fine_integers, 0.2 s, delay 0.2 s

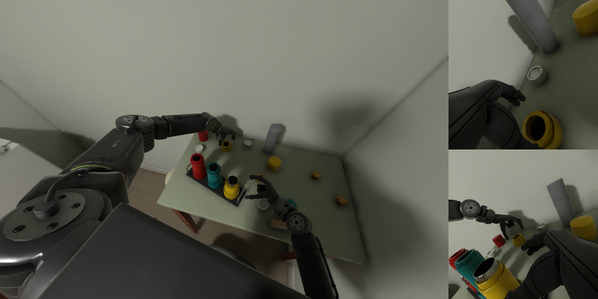R 396 34 115, -8 94 -34, 100 9 0, 76, tips 13 -5 105, 20 83 105, 5 84 105, -9 34 55, -18 33 50. L 628 229 64, 0 0 -100, -85 53 0, 73, tips 12 3 104, 20 -82 105, 5 -82 105, -8 -34 55, -18 -33 50. Base. Head 23 52. Camera 123 30 676, 57 24 -78, 39 -92 0
39559,3363,11524,-13812,-15115,-9690,7628,1288,-521,10474,2007,8344,10519,501,8389,10491,-861,3372,5546,-1801,3278,4981,62837,22860,6449,15177,-27497,-36,7268,1229,316,10421,2014,-8212,10533,519,-8212,10521,-791,-3365,5542,-1773,-3283,5009,0,0,0,4001,8999

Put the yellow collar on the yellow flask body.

39545,5032,11108,-13816,-15120,-9687,7627,1342,-494,10388,2012,8347,10517,489,8439,10482,-872,3375,5460,-1777,3280,4931,62782,23091,4429,15175,-27496,-34,6836,1229,-84,10421,2014,-7912,10533,519,-7912,10521,-792,-3366,5549,-1747,-3286,4948,3,-8,-2,3999,8998
